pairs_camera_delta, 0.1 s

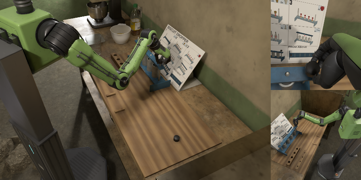R 153 -172 1321, -11 57 82, 99 13 4, 18, tips 6 32 122, 24 66 125, 6 63 124, -10 43 56. Base. Camera 969, 0 -75 -66

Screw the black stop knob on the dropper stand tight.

position x=+0 y=-4 z=+2 rotation rx=+0.0 ry=+0.2 rz=+0.0 grip=-15 thumb thumb_x=+12 thumb_y=+14 thumb_z=-4 index index_x=-2 index_y=-9 index_z=-3 middle middle_x=+0 middle_y=-5 middle_z=-2 ring ring_x=+0 ring_y=+0 ring_z=+0
